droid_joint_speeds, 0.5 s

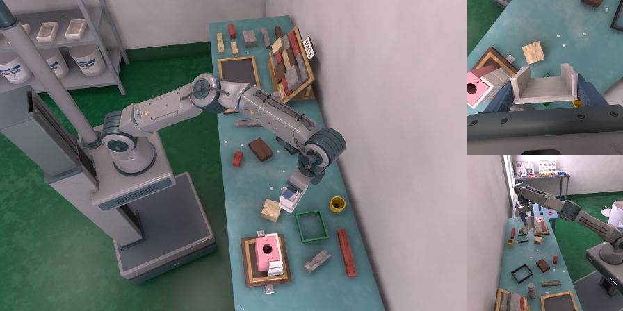R joints 21 57 -68 52 50 106 -10, 488 -422 216, -10 17 -98, 85 53 1, 86. Torso joints 438. Base. Camera 192 -749 1019, 18 51 -84, 92 -39 -4

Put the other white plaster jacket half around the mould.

[0.08, -0.09, 0.04, 0.13, 0.02, -0.05, 0.58, 0.31, -0.001, 0.000, 0.000, 0.000]
